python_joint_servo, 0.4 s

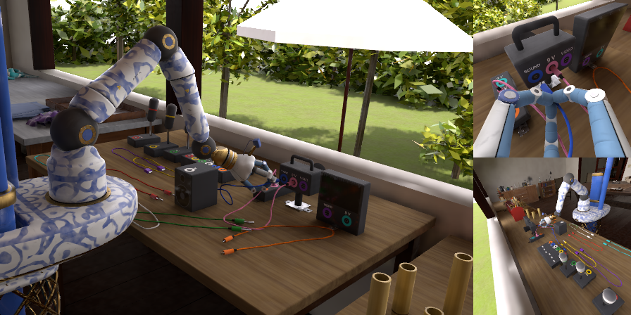R joints -8 48 -16 120 28 -45 130, 625 -164 857, 74 -48 -47, -67 -54 -51, 1, tips 0 -7 130, 9 4 133, -9 4 133. Torso joints 513. Base. Camera -429 -1058 1376, 67 68 -31, 72 -69 5
arm.servo_j([-0.132, 0.830, -0.280, 2.095, 0.489, -0.780, 2.264])
arm.gripper.move(0.001)
arm.move_thumb(0.000, -0.007, 0.130)
arm.move_index(0.009, 0.004, 0.133)
arm.move_middle(-0.009, 0.004, 0.133)
torso.move(0.513)
base.move(0.000, 0.000, 0.000)

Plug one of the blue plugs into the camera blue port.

arm.servo_j([-0.153, 0.838, -0.290, 2.067, 0.547, -0.746, 2.230])
arm.gripper.move(0.000)
arm.move_thumb(0.000, -0.004, 0.128)
arm.move_index(-0.003, -0.001, 0.124)
arm.move_middle(0.002, -0.001, 0.124)
